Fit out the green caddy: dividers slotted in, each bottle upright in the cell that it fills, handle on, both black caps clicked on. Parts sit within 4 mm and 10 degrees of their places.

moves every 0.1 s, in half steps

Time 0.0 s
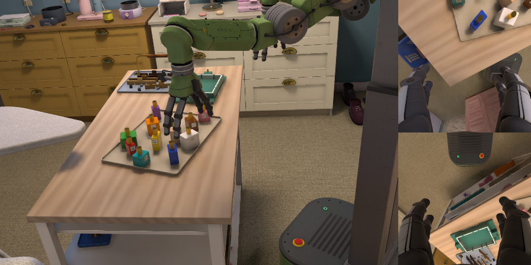C530 R557641643500600500437500422126t518426647i518574647m482574647r482426647e629599624 L481641512500600500563500577126t518574647i518426647m482426647r482574647e554585537

R503498501 L503498501
B503498504
B510493514
R503500501 B520485528
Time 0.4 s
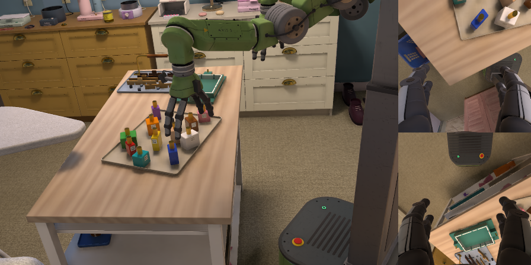C530 R556641643500600500438500421126t518426647i518574647m482574647r482426647e628598625 L482641510500600500562500578126t518574647i518426647m482426647r482574647e554585538

B531478542
B541472555
B548467564
B553464572
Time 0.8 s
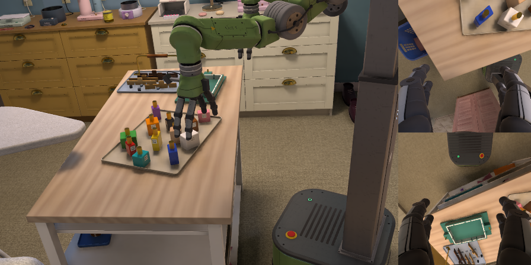C530 R538641652500600500452500412126t518426647i518574647m482574647r482426647e614599643 L488641509500600500548500588126t518574647i518426647m482426647r482574647e554585546

B556462575
B558463577
B556463575
B552466571
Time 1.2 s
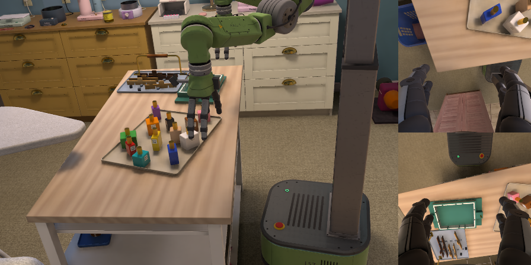C530 R513641659500600500472500404126t518426647i518574647m482574647r482426647e589598666 L494641508500600500528500596126t518574647i518426647m482426647r482574647e551585558

B545469562
B538474552
B529480539
B518487526
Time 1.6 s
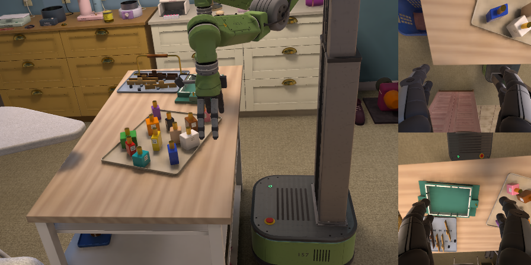C530 R496641660500600500486500401126t518426647i518574647m482574647r482426647e569598679 L498641508500600500515500599126t518574647i518426647m482426647r482574647e548585566

B507494511
hold
hold
hold
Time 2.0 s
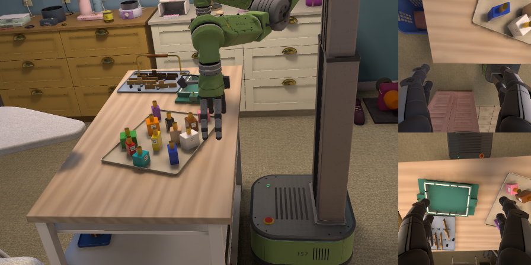C530 R496641659500600500487500401126t518426647i518574647m482574647r482426647e567598680 L500641507500600500514500599126t518574647i518426647m482426647r482574647e548585567

hold
hold
hold
hold
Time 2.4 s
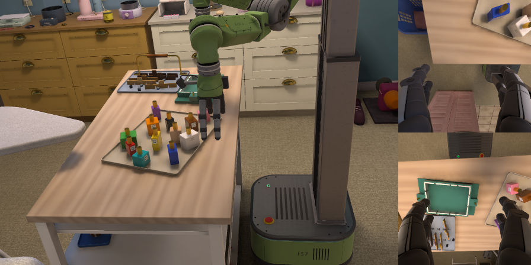C530 R495641659500600500487500401126t518426647i518574647m482574647r482426647e567598680 L499641508501600500514500599126t518574647i518426647m482426647r482574647e547585567

hold
hold
hold
L501500502
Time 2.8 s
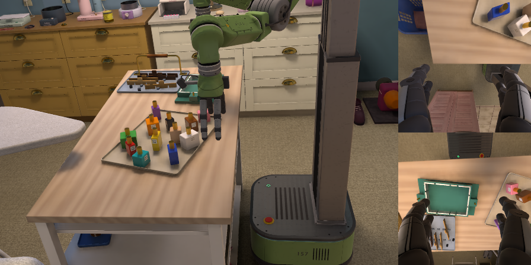C530 R495641659500600500487500401126t518426647i518574647m482574647r482426647e567598680 L499641507500600500514500599126t518574647i518426647m482426647r482574647e547585567

Re497502499 L499506503e500506500
R499498503e497508499 L501512502e500516500
Re495512499 L501520502e500524500
Re495514499 L503526501e500528500
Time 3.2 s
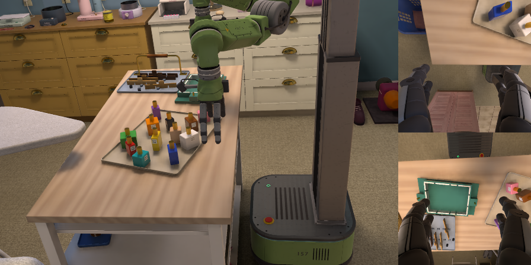C530 R495641659500600500487500401126t518426647i518574647m482574647r482426647e566600680 L499645508500600500514500599126t518574647i518426647m482426647r482574647e547588567

Re496510498 L503532501e500530500
Re497508499 L503530501e500526500
Re497506499 L503520501e498518501
Re497504499 L502510503e500512500
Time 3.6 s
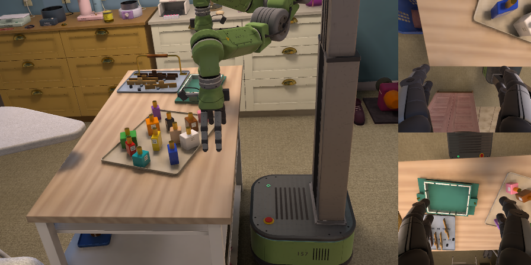C530 R495641659500600500487500401126t518426647i518574647m482574647r482426647e565602680 L499650507500600500514500599126t518574647i518426647m482426647r482574647e547593567

L502504503e500514500
L504506502e500514500
L503506501e500510500
L503504501e500506500
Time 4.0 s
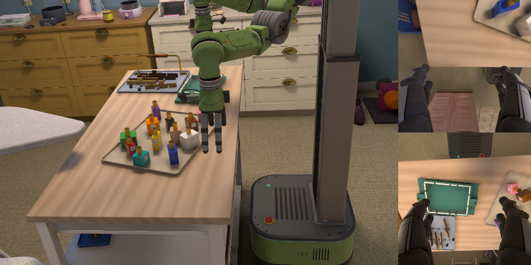C530 R495641659500600500487500401126t518426647i518574647m482574647r482426647e565602680 L499652508500600500514500599126t518574647i518426647m482426647r482574647e547595567

L503502501
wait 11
R504498502
hold
hold
hold
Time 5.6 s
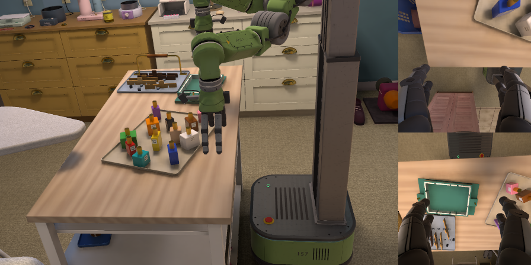C530 R495641659500600500487500401126t518426647i518574647m482574647r482426647e565602680 L499652507500600500514500599126t518574647i518426647m482426647r482574647e547596567

R478512526500502504500t500504500i500496500m500496500r500504500e494504501
R454526552502502511500t500510500i500490500m500490500r500510500
R436536569501502513500t500512500i500488500m500488500r500511500
R430538575502502515500t500510500i500489500m500489500r500511500
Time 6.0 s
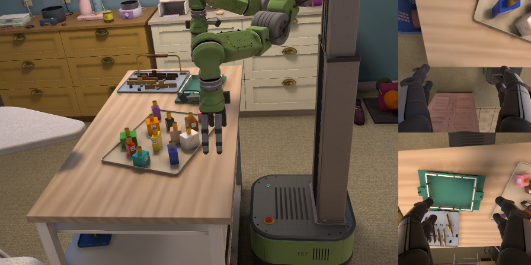C530 R487645667495600501486500401113t518435647i518564647m482564647r482435647e562605680 L499652507500600500514500599126t518574647i518426647m482426647r482574647e547596567

R428540579502504515500t500507500i500489500m500489500r500511500
R428540579505504516500t500505500i500489500m500489500r500511500
R428538579505504516500t500505500i500489500m500489500r500511500
R430538578504504519500t500506500i500489500m500489500r500511500
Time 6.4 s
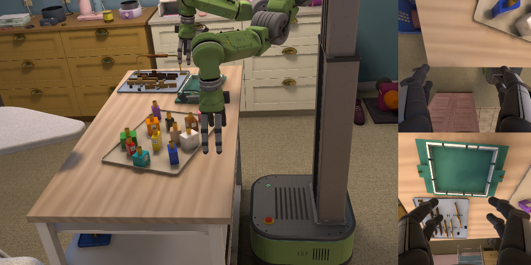C530 R471654683486599502483500401092t518444647i518551647m482551647r482448647e555610682 L499652508500600500514500599126t518574647i518426647m482426647r482574647e547596567

R430538578504504519500t500507500i500489500m500489500r500511500
R430540578503504517500t500508500i500489500m500489500r500511500
R427540577505504516500t500509500i500489500m500489500r500511500
R428540579505504516500t500509500i500488500m500488500r500512500
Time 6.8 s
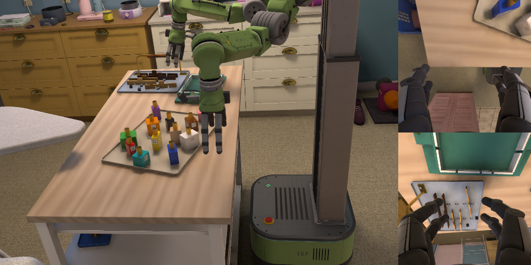C530 R456662698476597504480500402070t518453647i518539647m482539647r482461647e547610686 L499652508500600500514500599126t518574647i518426647m482426647r482574647e547596567

R429538576506502518500t500509500i500488500m500488500r500512500
R432538574503502517500t500509500i500487500m500487500r500513500
R436538569505504516500t500512499i500487499m500487499r500513499
R440536565504504514500t500512499i500494499m500494499r500506499
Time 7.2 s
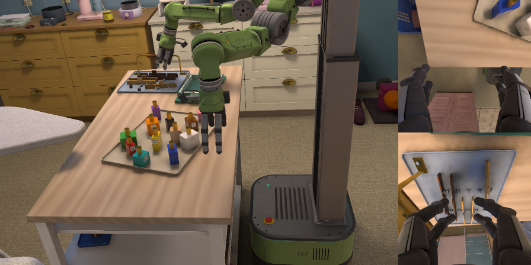C530 R441670713467594507478500402043t518465647i518524647m482524647r482476647e537608691 L499652508500600500514500599126t518574647i518426647m482426647r482574647e547596567

R449536555504502514500t500512500i500494500m500494500r500506500
R457532546503502512500t500512500i500497500m500497500r500503500
R478522526t500502500i500494499m500494499r500506499
R493506511t500510497i500482494m500482494r500518494
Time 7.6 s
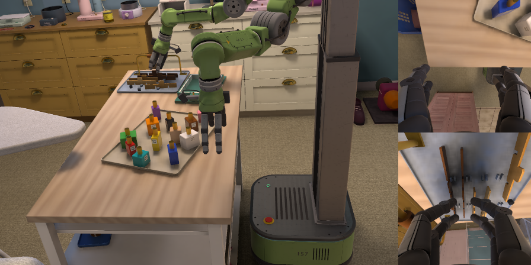C530 R432676722460591509477500403024t518479647i518518646m482518646r482481646e530605695 L499652508500600500514500599126t518574647i518426647m482426647r482574647e548596567

Rt500501500i500499500m500499500r500501500
Rt500508498i500493498m500493498r500507498
Rt500499502i500509503m500509503r500491503
hold
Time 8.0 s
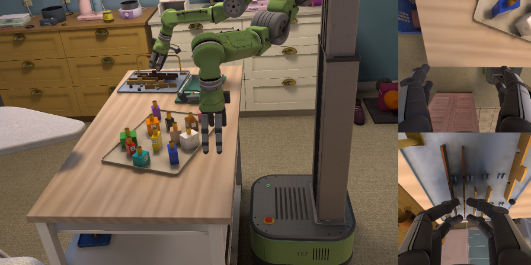C530 R432676722460591509477500403012t518483645i518511645m482511645r482489645e530605695 L499652508500600500514500599126t518574647i518426647m482426647r482574647e548596567

R503506501t500501501i500499502m500499502r500501502
R504518500t500505500i500497501m500497501r500503501
R506526499i500495500m500495500r500505500
R504524500t500505500i500494500m500494500r500506500
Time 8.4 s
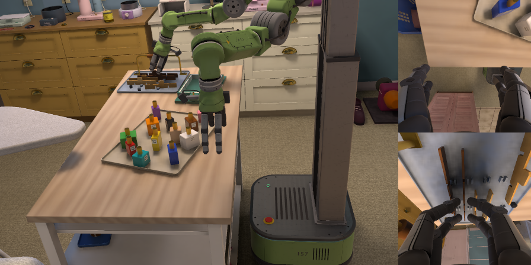C530 R433680722460591509477500403010t518486646i518512647m482512647r482487647e530605696 L499652508500600500514500599126t518574647i518426647m482426647r482574647e548596567

R503516501t500505500i500494500m500494500r500506500
Rt500505500i500495500m500495500r500505500
Rt500505500i500495500m500495500r500505500
Rt500504498i500492497m500493497r500507497
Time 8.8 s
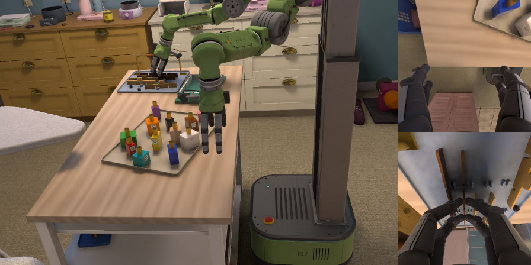C530 R433682722460591509477500403001t518491647i518508648m482507647r482493647e530605696 L499652508500600500514500599126t518574647i518426647m482426647r482574647e548596567

Rt500513493i500478488m500479489r500521489
Rt500522486i500466477m500468478r500532478
Rt500525485i500464474m500465475r500535475
R503498501m500465475r500535475
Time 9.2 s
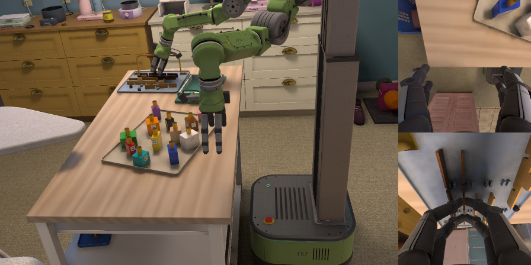C530 R433682722460591509477500403000t518493646i518506646m482505646r482495646e530605696 L499652508500600500514500599126t518574647i518426647m482426647r482574647e548596567

hold
hold
R504470500
R507444496500496500500
R515430487500482500500
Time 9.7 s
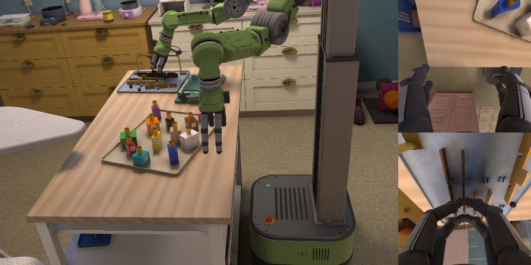C530 R433677722460591509478500402000t518493646i518506646m482505646r482495646e532606695 L499652508500600500514500599126t518574647i518426647m482426647r482574647e548596567

R526434473500468500500
R532444468501462502500
R533454465501460502500
R530466469500462500500
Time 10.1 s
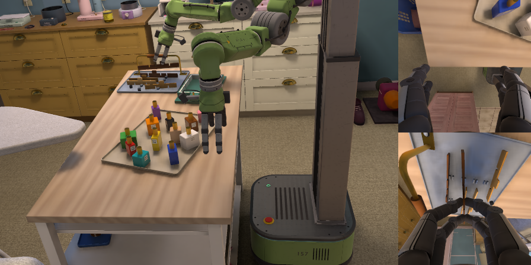C530 R438666716458591501498501400000t518493646i518506646m482505646r482495646e539608693 L499652508500600500514500599126t518574647i518426647m482426647r482574647e548596567

R526470473498466501500
R530472471498464501500
R534470467498460501500
R537466465498458501500
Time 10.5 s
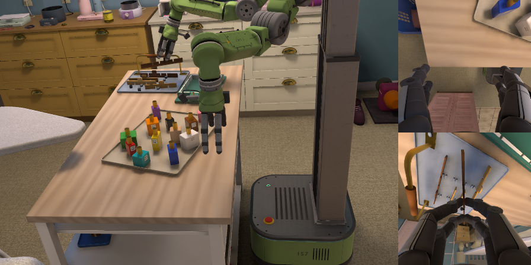C530 R445659709459590489527500404000t518493646i518506646m482505646r482495646e544610692 L499652508500600500514500599126t518574647i518426647m482426647r482574647e547596567

R540466465500458500500
R541466467500458500500
R541466467498458501500
R544466468497458499500
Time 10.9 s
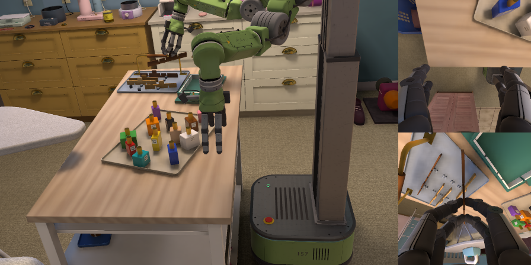C530 R453652702463590478554501416000t518493646i518506646m482505646r482495646e548610692 L499652508500600500514500599126t518574647i518426647m482426647r482574647e547596567

R548466467497458499500
R550466466497458499500
R553466467498458501500
R553466467498458501500
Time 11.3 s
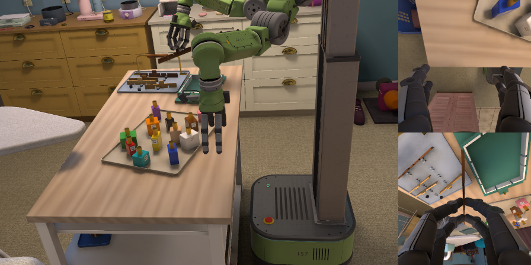C530 R463645694471590467576501435000t518493646i518506646m482505646r482495646e552609691 L499652508500600500514500599126t518574647i518426647m482426647r482574647e547596567

R555470468497458499500e513498495
R557482467497458499500e515498494
R556500470497458499500e517502493
R548530472499464498500
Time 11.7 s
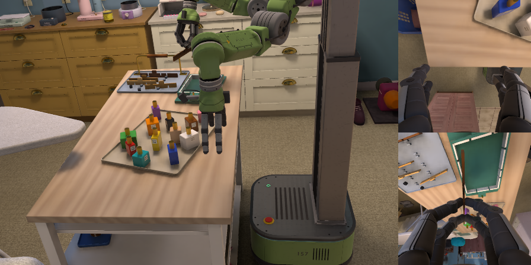C530 R473641688480590460590501456000t518493646i518506646m482505646r482495646e555609689 L499652508500600500514500599126t518574647i518426647m482426647r482574647e547596567

R542560476499470498500
R528574484499480498500
R518578492497488499500
R508576498
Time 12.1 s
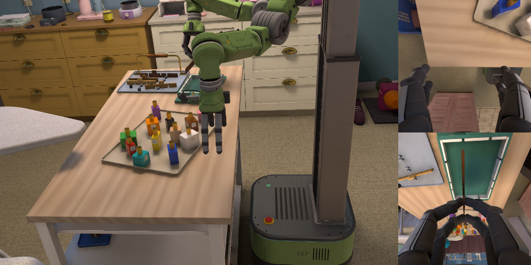C530 R480655684489589456597500474000t518493646i518506646m482505646r482495646e560613688 L499652508500600500514500599126t518574647i518426647m482426647r482574647e547596567

R505574501500498500500
R503568501
R504562500
R503538501
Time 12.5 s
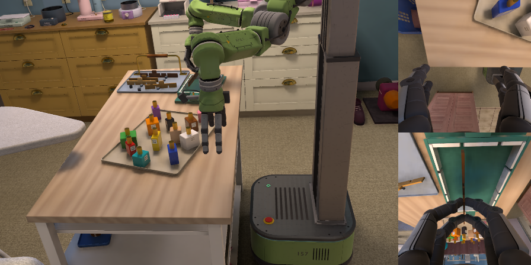C530 R481668684490589456597499475000t518493646i518506646m482505646r482495646e561616687 L499652508500600500514500599126t518574647i518426647m482426647r482574647e547596567

hold
hold
hold
R501500502498498497500
